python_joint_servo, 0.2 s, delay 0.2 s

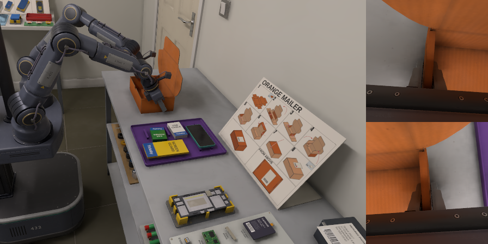R joints -19 32 -21 85 -13 37 6, 617 -217 801, 48 1 -88, 2 -100 -1, 14. L joints -22 45 9 76 -48 51 51, 616 10 801, 48 0 -88, 1 -100 1, 14. Torso joints 285. Base. Camera 229 -1300 1479, 35 76 -54, 93 -34 12
right.servo_j([-0.331, 0.552, -0.366, 1.487, -0.224, 0.643, 0.104])
right.gripper.move(0.014)
left.servo_j([-0.389, 0.779, 0.153, 1.319, -0.829, 0.896, 0.895])
left.gripper.move(0.014)
torso.move(0.285)
base.move(0.000, 0.000, 0.000)

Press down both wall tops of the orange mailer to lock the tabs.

right.servo_j([-0.353, 0.537, -0.381, 1.507, -0.242, 0.620, 0.121])
right.gripper.move(0.033)
left.servo_j([-0.404, 0.763, 0.137, 1.339, -0.851, 0.881, 0.914])
left.gripper.move(0.033)
torso.move(0.283)
